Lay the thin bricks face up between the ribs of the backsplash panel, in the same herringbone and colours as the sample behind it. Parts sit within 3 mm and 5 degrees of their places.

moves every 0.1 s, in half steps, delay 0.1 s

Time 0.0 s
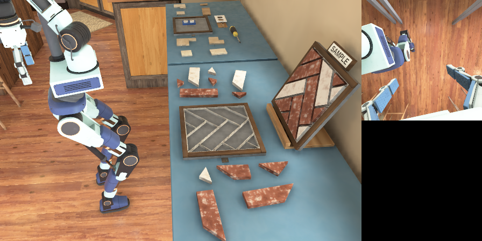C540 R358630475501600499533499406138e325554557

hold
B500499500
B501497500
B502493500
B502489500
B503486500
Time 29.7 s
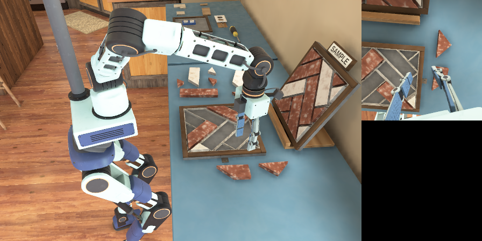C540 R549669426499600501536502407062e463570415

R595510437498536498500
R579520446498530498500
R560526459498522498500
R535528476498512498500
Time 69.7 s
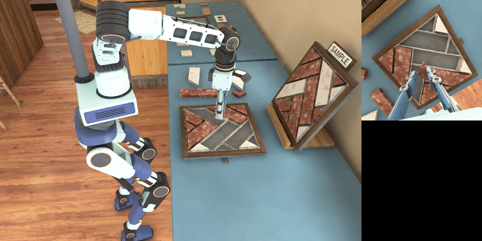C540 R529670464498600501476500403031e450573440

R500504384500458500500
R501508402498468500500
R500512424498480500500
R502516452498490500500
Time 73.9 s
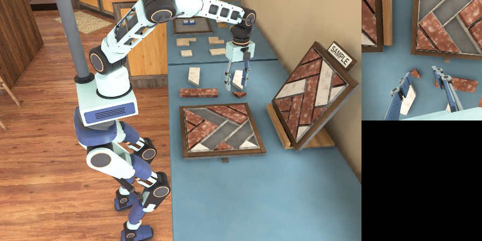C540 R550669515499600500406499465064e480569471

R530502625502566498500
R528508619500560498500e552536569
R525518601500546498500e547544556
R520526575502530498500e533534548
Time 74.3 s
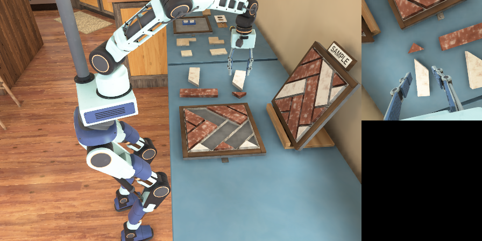C540 R557670542499600499401499513064e492575489

R510526544502514498500
R505524520502506498500
R504516504
hold
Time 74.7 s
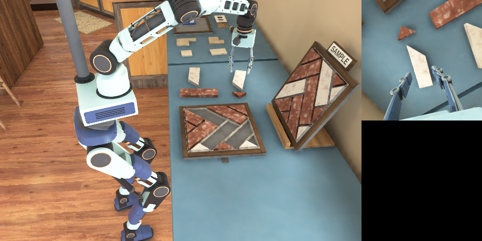C540 R560675553499600500404499527064e497580496

R500500500
hold
hold
R500514498
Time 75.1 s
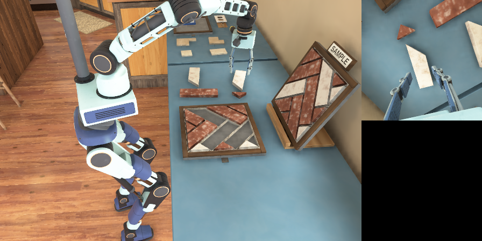C540 R560676553500600500404500527064e497581496

R500526498498498502500
R500532498
R500526498500500500500
R498518498
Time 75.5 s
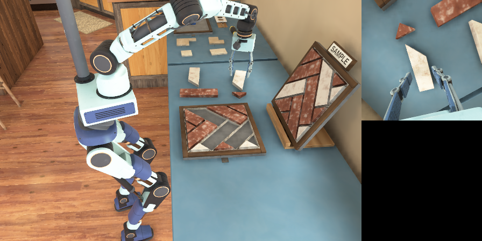C540 R560681553499600499404499526064e499583496

R500510500
hold
hold
R500500500500500500476
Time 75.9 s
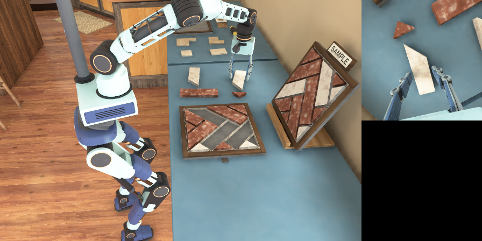C540 R560683553499600500404499527064e499584496

hold
R500500500
hold
hold
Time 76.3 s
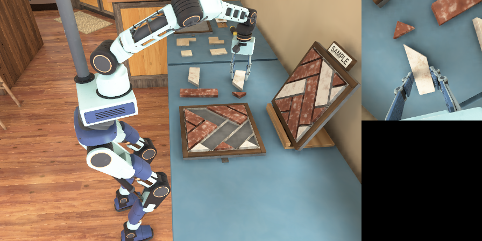C540 R560683553499600500404499526051e499584496

hold
hold
hold
R500480498
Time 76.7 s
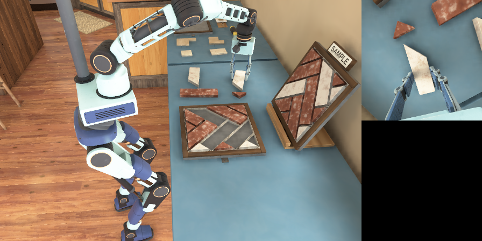C540 R560683553499600500404499526051e499584496

R498460494500498500500
R490442468500486500500
R485440441500472500500
R482454421500452500500
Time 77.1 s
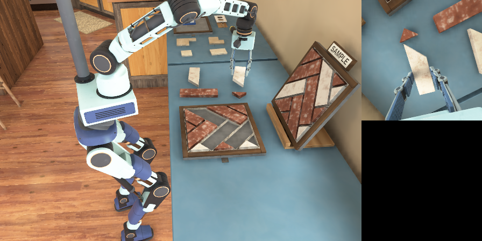C540 R559674549499600500402499519051e497580494

R480476415498436502500
R480492413498430502500
R482498413500430502500
R484500413500428502500
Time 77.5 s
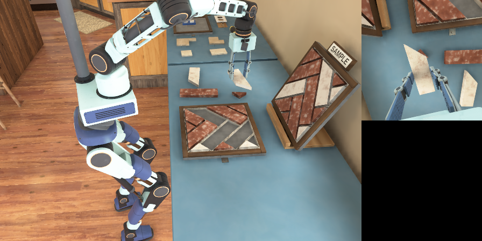C540 R554670530500600500404499473051e489575479

R484500413498428502500
R485500411498428500500
R487500411500428502500
R490500412500428502500
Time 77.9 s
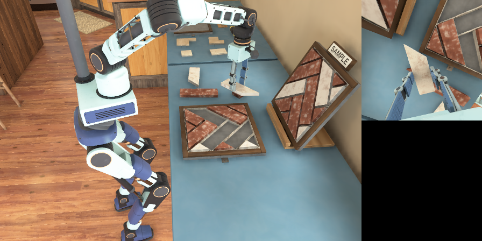C540 R551669511500600500431500427051e482576464

R492500412500428502500
R491500410500428500500
R493500410500428500500
R495500410498428502500
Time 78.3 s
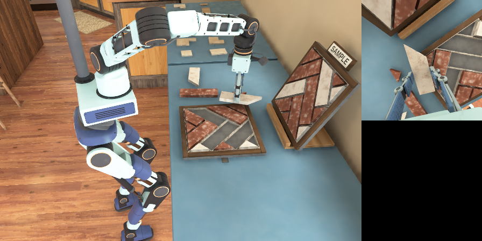C540 R549670492500600500479500402051e475580451

R495498412498428502500
R495498412500428502500
R495500410500428500500
R496502414500430500500
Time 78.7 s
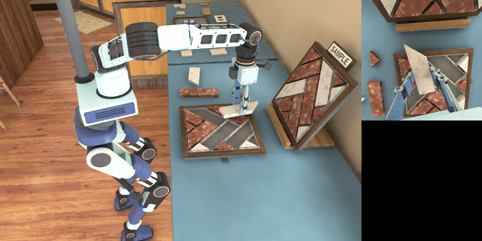C540 R548670473499600500532501405051e468586440

R496504416500432500500
R498508422500446500500
R496512430500460500500
R497514450500476500500
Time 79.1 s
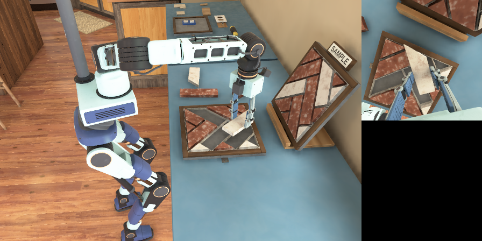C540 R547671455499600500570501428051e463592433

R499514474
R499510490498498500500
hold
hold
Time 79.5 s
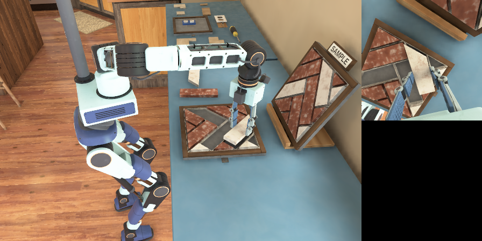C540 R547674450499600500575501434051e461595431

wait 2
R502508502
R504518506e504516494
R504522504
R502520502500498498500
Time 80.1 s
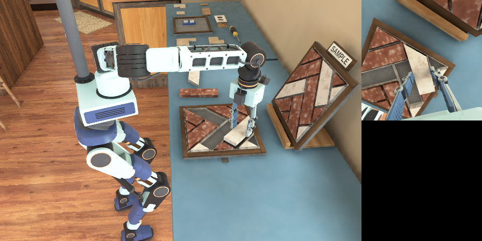C540 R547676450499600500575501434051e462596430

R500514500
R498510500
R500506500
hold
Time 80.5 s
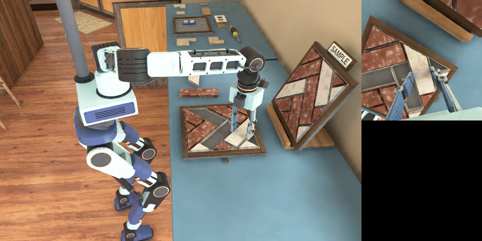C540 R547680451500600500576500435051e462598429

hold
R500502500500500500510
R500502500500500500508
hold
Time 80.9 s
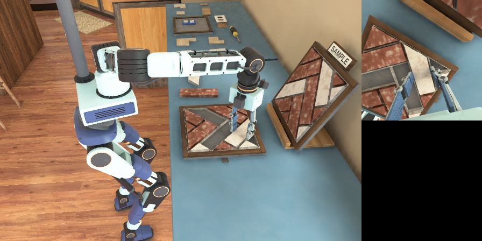C540 R547680451500600500576500435057e462598429

hold
hold
hold
R498474504
R495450514500500500505
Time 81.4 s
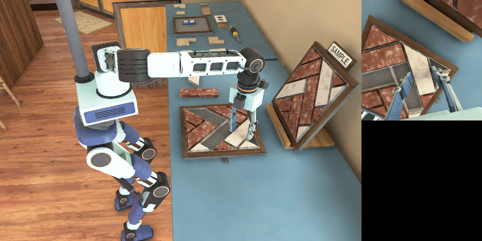C540 R547680451500600500576500435059e462598429

R481448551500498500500
R466462588500492502500
R460478610500486502500
R456490616500480502500e505480514
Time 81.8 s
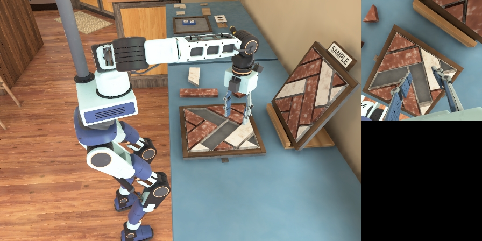C540 R543670464500600500578500438064e460591432

R454496619502478500500e511486515
R454500623502478500500e519486521
R454502623500478502500e529486527
R454502621500476502500e536488532
